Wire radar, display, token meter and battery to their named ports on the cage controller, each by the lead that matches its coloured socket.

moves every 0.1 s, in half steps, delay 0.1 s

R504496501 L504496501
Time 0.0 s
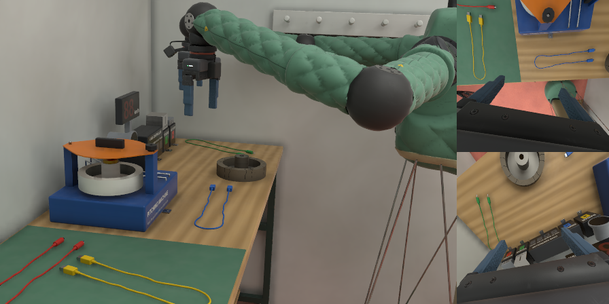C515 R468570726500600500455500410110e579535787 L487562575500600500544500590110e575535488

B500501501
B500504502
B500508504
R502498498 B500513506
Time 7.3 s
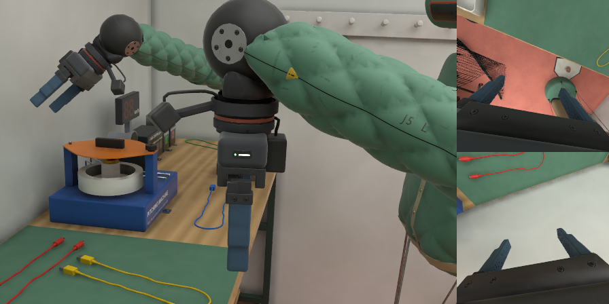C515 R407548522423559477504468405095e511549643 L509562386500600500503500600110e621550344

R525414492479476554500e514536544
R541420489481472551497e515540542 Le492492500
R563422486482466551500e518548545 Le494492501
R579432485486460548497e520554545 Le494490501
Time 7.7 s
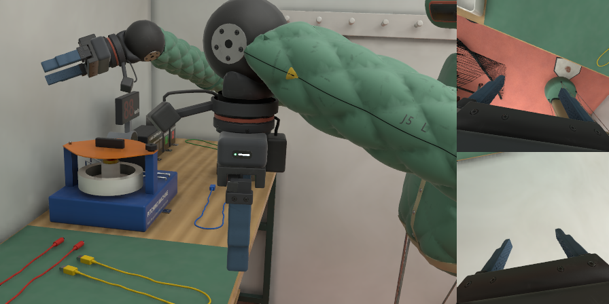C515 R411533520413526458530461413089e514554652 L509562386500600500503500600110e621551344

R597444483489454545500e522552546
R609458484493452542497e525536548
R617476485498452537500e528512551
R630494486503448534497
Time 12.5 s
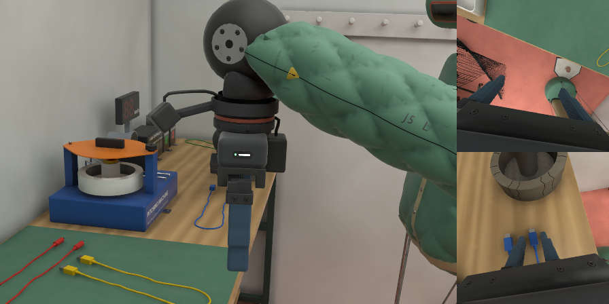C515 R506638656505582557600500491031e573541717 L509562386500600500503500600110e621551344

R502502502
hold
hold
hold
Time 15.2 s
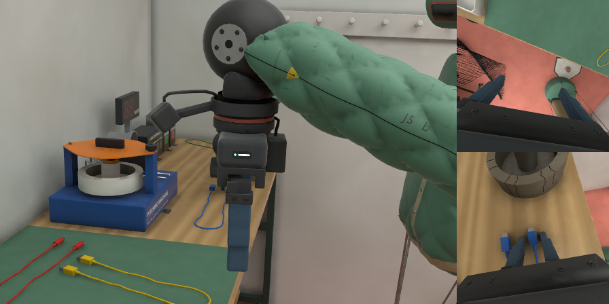C515 R506640656505582557600500491031e572542717 L509562386500600500503500600110e621551344

hold
R502498502
hold
hold
hold
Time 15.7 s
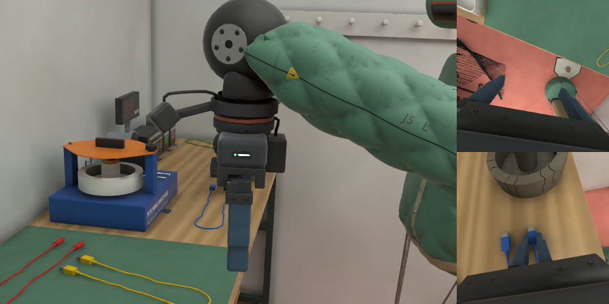C515 R506640656505582558600500491015e572542717 L509562386500600500503500600110e621551344

hold
hold
R503498503
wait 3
R502478502
R499458504500496500500
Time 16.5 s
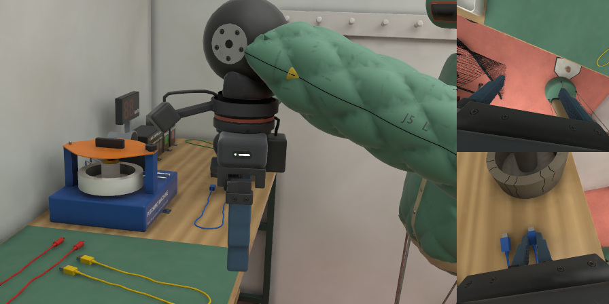C515 R507640656505582558600500491015e573542717 L509562386500600500503500600110e621551344

R481444516500484500500
R461442529500470500500
R445458541500460500500
R435474547500452500500e533514519
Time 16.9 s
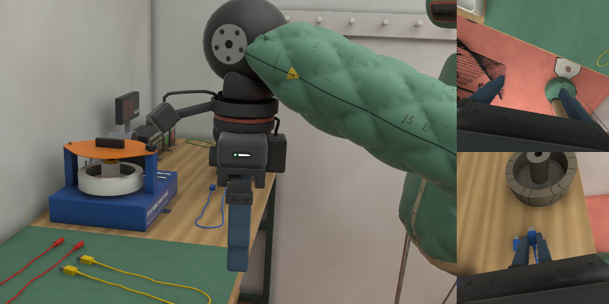C515 R502631659498582558600500503015e577539719 L509562386500600500503500600110e621551344

R431486550500448500500
R433490549500448502500e537526520
R433490548500448502500e537528520
R436490545500448502500
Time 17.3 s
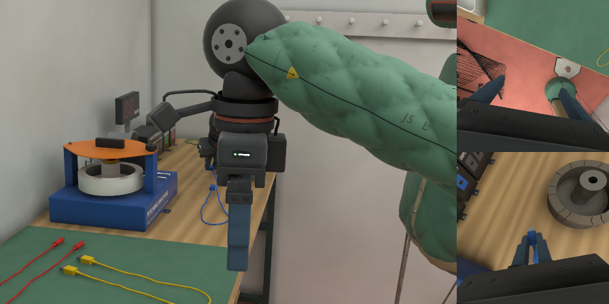C515 R488627668479582553593500538015e586543724 L509562386500600500503500600110e621550344

R436490545500448502500
R438494544500448502500
R443498547500448502500
R444502551500448502500
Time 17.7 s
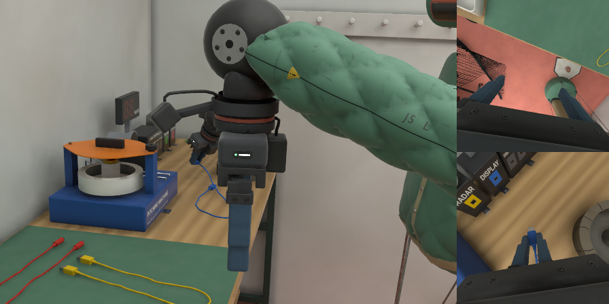C515 R473625679459582541570499572015e596547728 L509562386500600500503500600110e621550344

R442506554500446502500
R442508552498446502500e515502505
R438510553498448502500e498496498
R430510554500452502500
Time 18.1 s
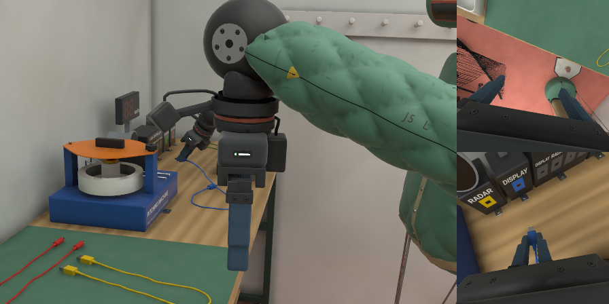C515 R462627688447581524541500591015e600548729 L509562386500600500503500600110e621550344

R431514540500466502500
R438516524498484502500
R457510509500494502500
R479502505
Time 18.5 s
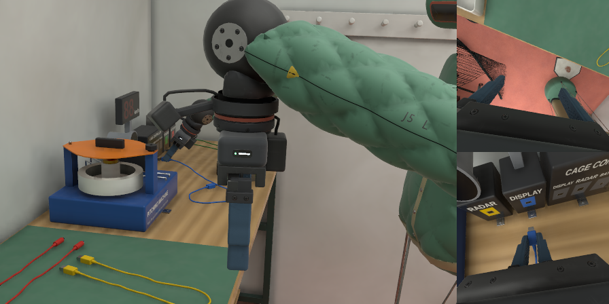C515 R446630697442581510517500598015e594548727 L509562386500600500503500600110e620551344

R494500501500500500500
hold
R502498502
hold
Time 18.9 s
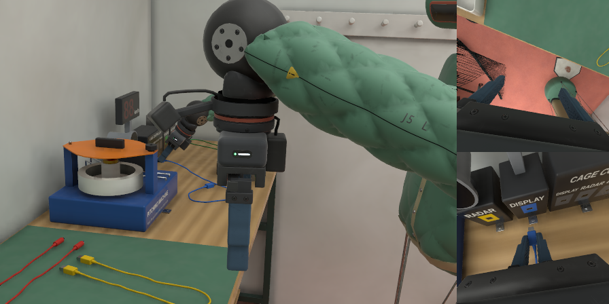C515 R445631698442581510517500599015e593548727 L509562386500600500503500600110e621551344

hold
R498498500
R495498503
R491496504
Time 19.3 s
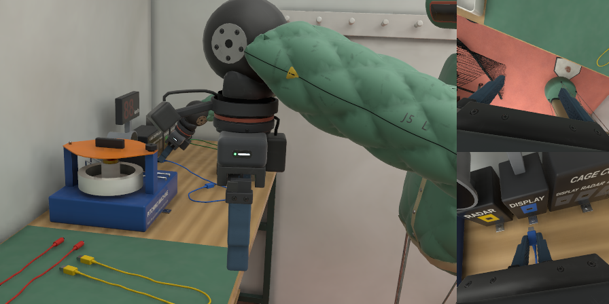C515 R444631698442581510517500599015e592548726 L509562386500600500503500600110e621551344

R491496504
R491496504
R491498504e475490489
R491496504e475490489
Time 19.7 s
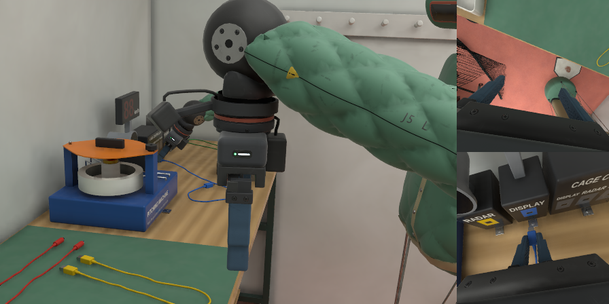C515 R442631699442581510517500599015e590547726 L509562386500600500503500600110e621551344

R490496502
R491498504
R491498504
R491496504
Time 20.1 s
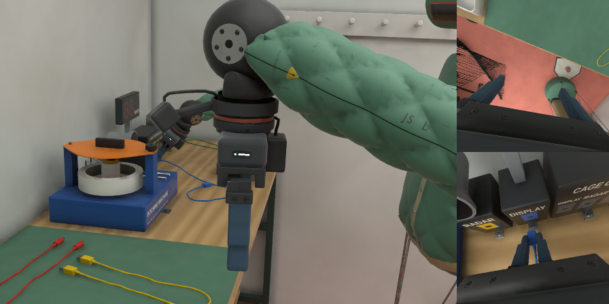C515 R439631699442581510517500599015e587546725 L509562386500600500503500600110e621551344

R491496504
R491496504
R491498504
R491498504
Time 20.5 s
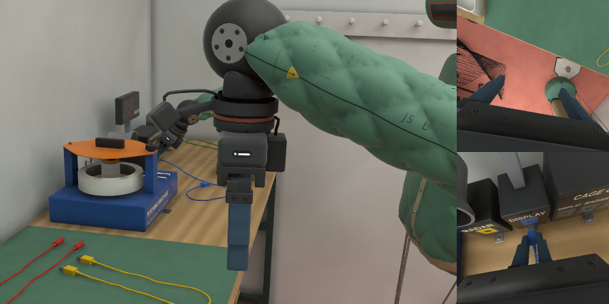C515 R437631700442581510517500599015e586546724 L509562386500600500503500600110e621551344

R490498502
R492496502
R492496502
R493496504
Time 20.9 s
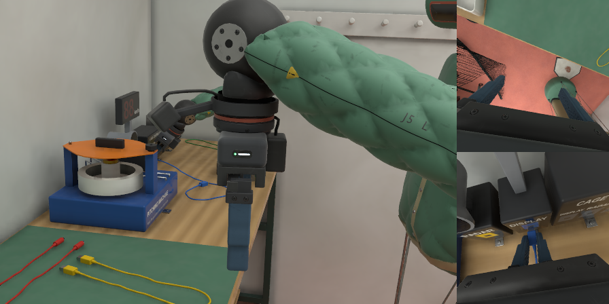C515 R435631700442581510517500599015e584546723 L509562386500600500503500600110e621551344

R490498502
R486498503
R484498503
R481498506
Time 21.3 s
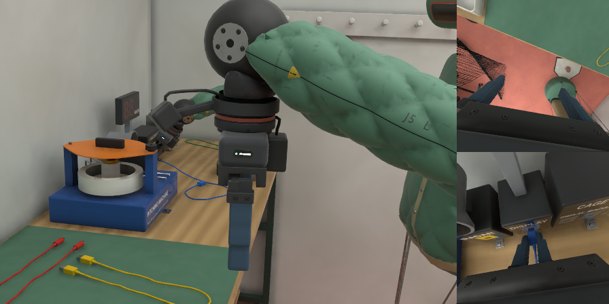C515 R434631701443582510517500599015e582546722 L510562386500600500503500600110e620550344

R479498507
R475498508
R473498508
R502500502501500504500
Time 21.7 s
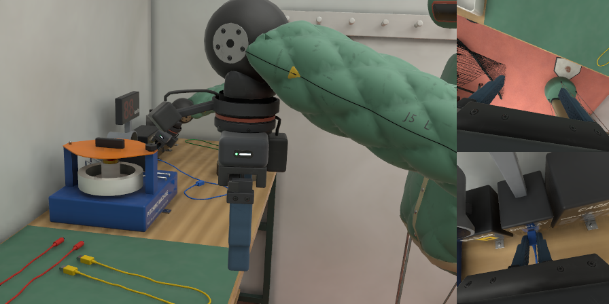C515 R432631701444582510517500599015e580546721 L510562386500600500503500600110e620550344

hold
hold
hold
hold
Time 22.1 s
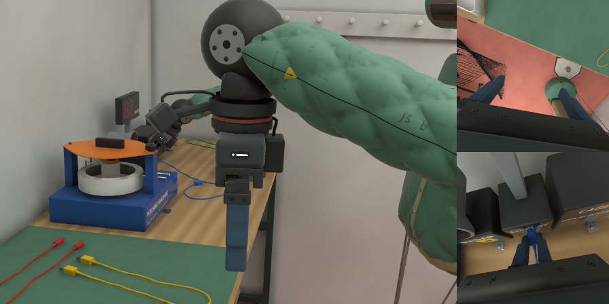C515 R432631701443581510517500599015e582546722 L509562386500600500503500600110e621550344

hold
R507498496498500502500
R511498495
hold
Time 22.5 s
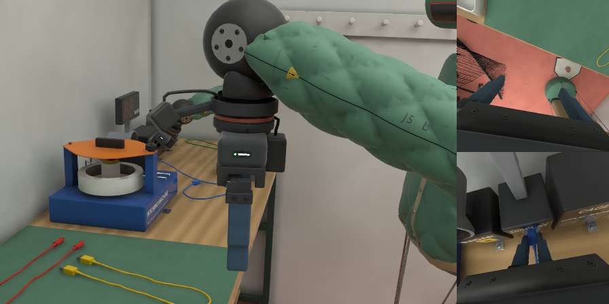C515 R432631701442581510517500599015e582546722 L509562386500600500503500600110e621551344

hold
hold
hold
R511498495500500498500
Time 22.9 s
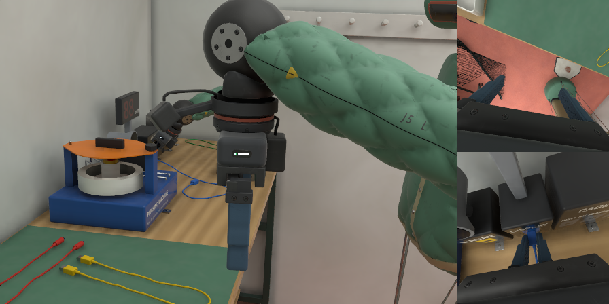C515 R432631701441580510517500599015e583547723 L509562386500600500503500600110e621551344

hold
hold
hold
hold
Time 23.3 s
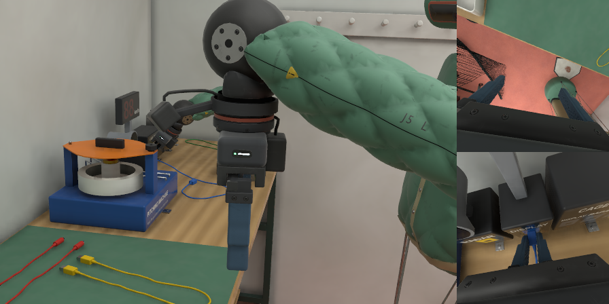C515 R432631701441580510517500599015e583547723 L509562386500600500503500600110e621551344

hold
hold
hold
hold
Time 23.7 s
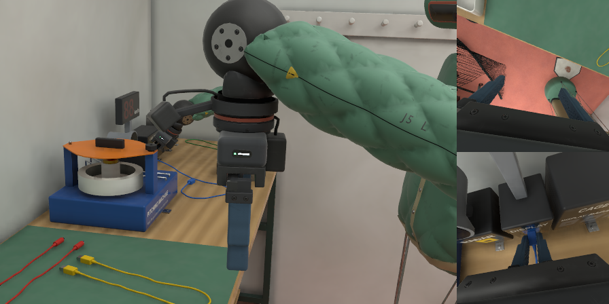C515 R432631701441580510517500599015e583547723 L509562386500600500503500600110e621551344

hold
hold
hold
hold
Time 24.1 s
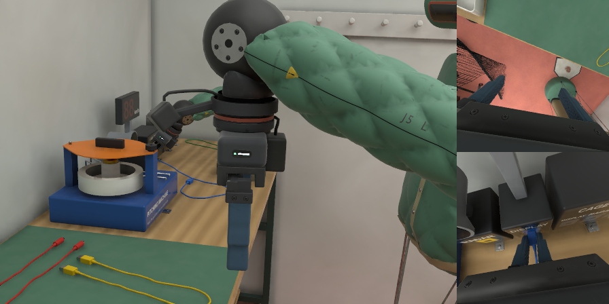C515 R432631701441580510517500599015e583547723 L509562386500600500503500600110e621551344

hold
hold
hold
hold
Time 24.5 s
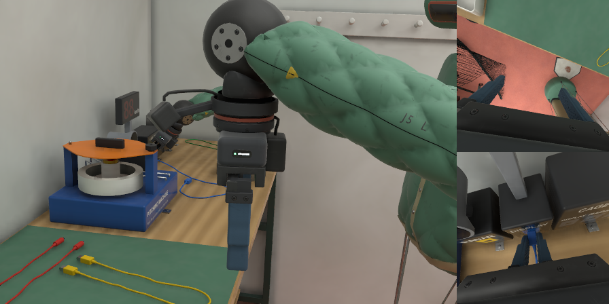C515 R432631701441580510517500599015e583547723 L509562386500600500503500600110e621551344

R502496500500500500500
hold
hold
hold
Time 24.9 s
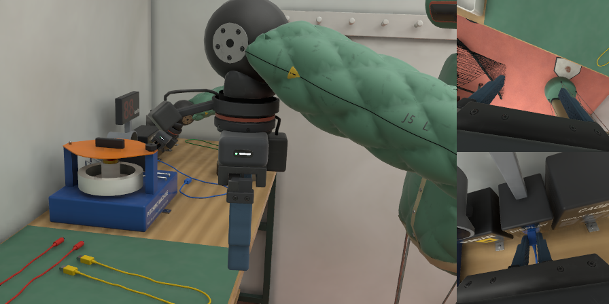C515 R432631701441580510517500599015e583547722 L510562386500600500503500600110e621551344

R502498500
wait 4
R500498500500500500515
hold
hold
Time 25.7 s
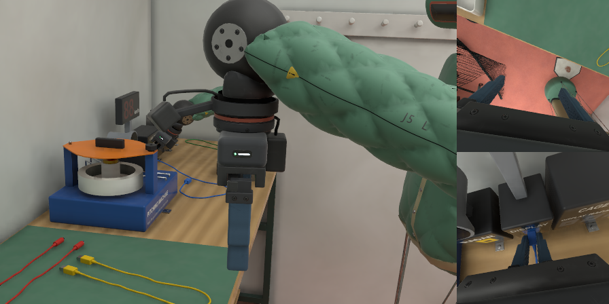C515 R432631701441580511517500598015e582547722 L509562386500600500503500600110e621551344

hold
hold
R504496501
R514488499
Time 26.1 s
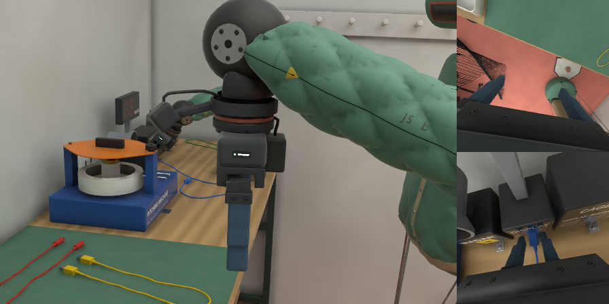C515 R432631701441580510517500598030e582547722 L509562386500600500503500600110e621551344

R530472497500500498500
R545456492500506498500
R556444486500514498500
R557452479500528500503
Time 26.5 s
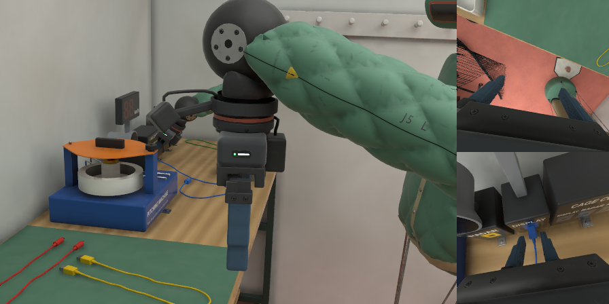C515 R437626700442581511519500598030e587546725 L509562386500600500503500600110e621551344

R550476475500542500500e495488497
R539498471500550498500
R533508472500552498500
R533510472500552500500
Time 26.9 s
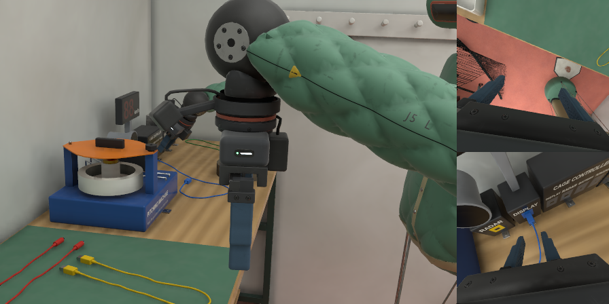C515 R448621694449581529549500587033e589544725 L510562386500600500503500600110e621550344

R537510471500550500500
R539508471500552498500e447490475
R537508471498552498500e445490473
R536508470500552500503e445490471
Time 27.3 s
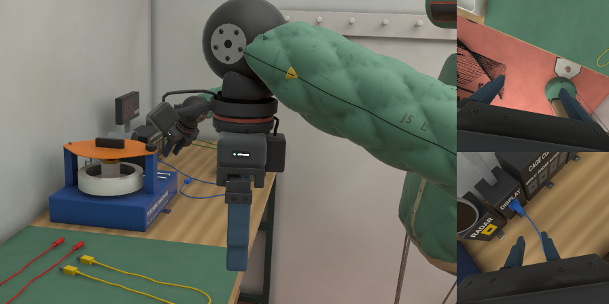C515 R455623688463581545577500563033e581543722 L509562386500600500503500600110e621551344

R538512469500552500500
R538510467500552498504
R536508470498552498500
R538510467498552498505
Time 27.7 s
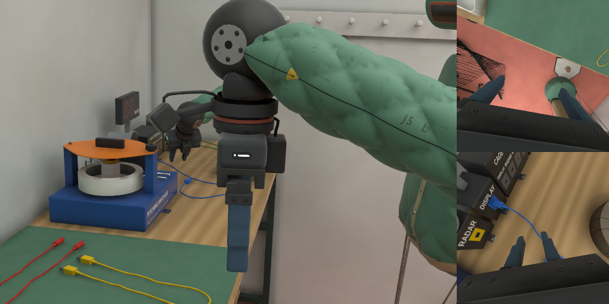C515 R463626681482581555595500530035e572543717 L509562386500600500503500600110e621551344

R538510469500552500500e450502470
R536510470500550500500e453504471
R533508472500544500500e460504474
R526506478498534498500
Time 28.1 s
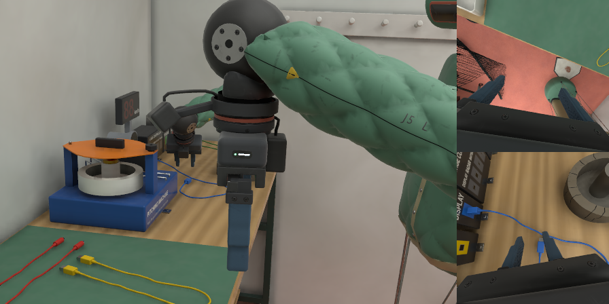C515 R469628675501582558600500498038e567543714 L509562386500600500503500600110e621551344

R519504484498526500500
R512500491500516500500
hold
hold
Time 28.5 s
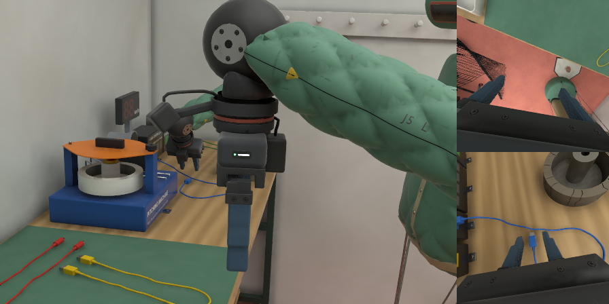C515 R473629671513582556598500478038e563544711 L509562386500600500503500600110e621551344

hold
R495510503498496500496
R486522503498492500495
R488534503500494500500
R497538503
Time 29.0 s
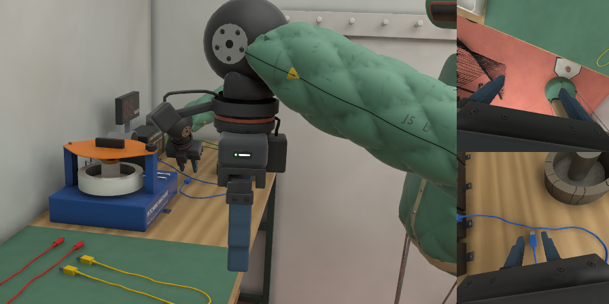C515 R472631671511582556598500481033e563545711 L510562386500600500503500600110e621551344

R502536502
R502528502
R500516502
R502508502
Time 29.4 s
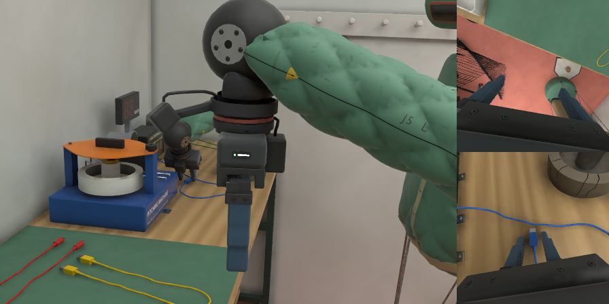C515 R471639671511582556598500481033e561548710 L509562386500600500503500600110e621551344

hold
hold
R502498502500500500466
hold
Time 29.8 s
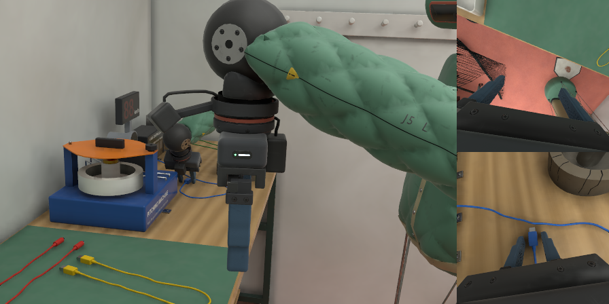C515 R471640671511582556598500482033e561549710 L509562386500600500503500600110e621551344

hold
hold
hold
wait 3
R502478502
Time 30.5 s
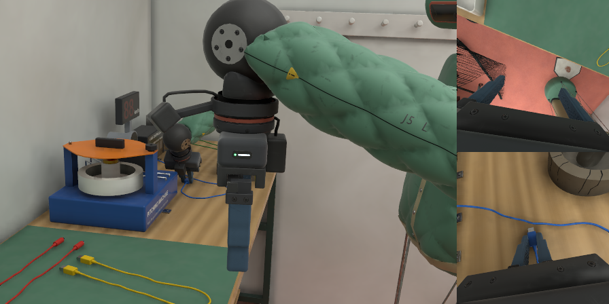C515 R471640671511582556598500482016e561549710 L509562386500600500503500600110e621551344

R501456504500496500500e500482498
R492442520498482500500e514474507
R484442540498468500500
R482458557498456500500
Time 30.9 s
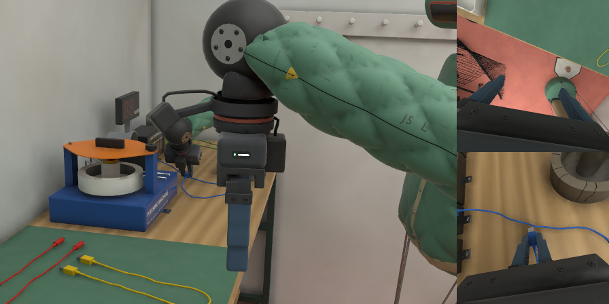C515 R470633672508582557599500487016e563545711 L509562386500600500503500600110e621551344

R479474562498448500500
R476484567496446501500
R477486564496446501500e553500529
R479484562498444500500
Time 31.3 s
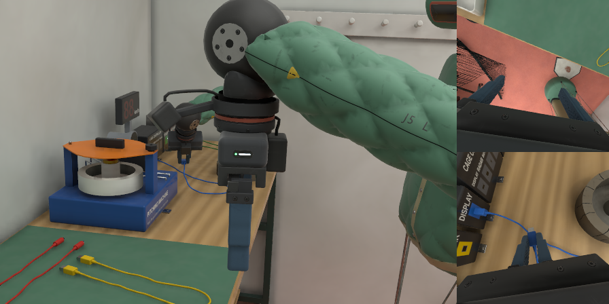C515 R465627684488583554598500522016e575544719 L510562386500600500503500600110e621551344

R482480557500444500500
R488480556500446500500
R490478556500446502500
R487486554501446504500
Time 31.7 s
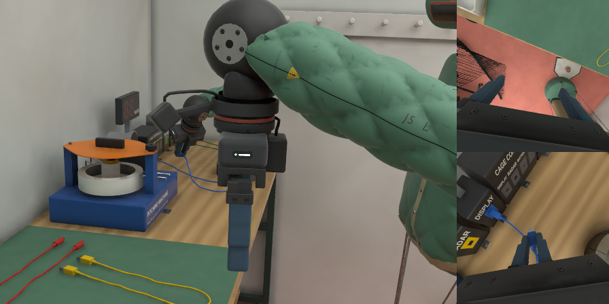C515 R461623698466584543578500562015e593546727 L509562386500600500503500600110e621551344

R484496551501446504500e542510515
R478508548503446503500e529510510
R473516545503446503500e522510507
R465526547501444504500e507512503
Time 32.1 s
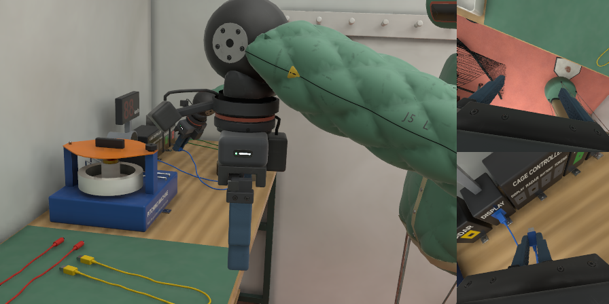C515 R457623707452583530553500585015e601548730 L510562386500600500503500600110e621551344

R456528544501448506500e487508497
R447526536501464506500e461502488
R442522523501480504500e438500481
R455512510500492502500e445498481
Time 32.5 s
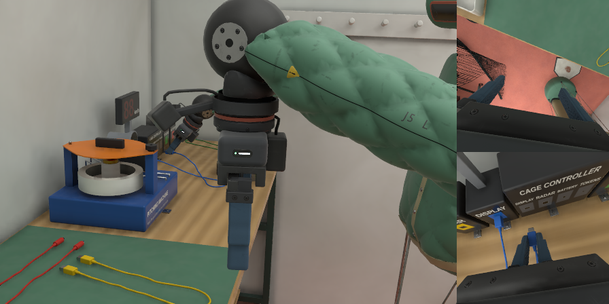C515 R448629717442581512521500598015e601550730 L510562386500600500503500600110e621550344

R476504503
hold
R502496500500500500500
hold
